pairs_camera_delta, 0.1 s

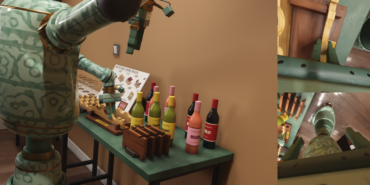R -15 -141 898, -22 93 28, -17 25 -95, 110. L -140 124 1473, 10 99 -1, -77 8 -63, 14. Base. Camera 495, 9 -98 -20

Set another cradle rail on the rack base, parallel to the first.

R: position x=+0 y=+0 z=+1 | L: position x=-2 y=+5 z=+3 rotation rx=+0.1 ry=-0.1 rz=+0.2 grip=-14 | base forward=+0 left=+0 turn_left=+0.0
